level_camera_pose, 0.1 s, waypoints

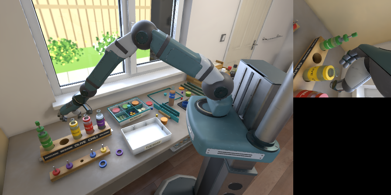R -396 531 631, -14 93 35, -95 -3 -30, 50, tips 15 14 124, 21 80 125, 4 79 125. Base. Camera 1518, 1 53 85, 100 -2 0
R401633408486593535405497470050t500500500i500500500m500500500 B500500500

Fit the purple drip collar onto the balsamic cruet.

R430638400491596525402495482054t500498500m500502500
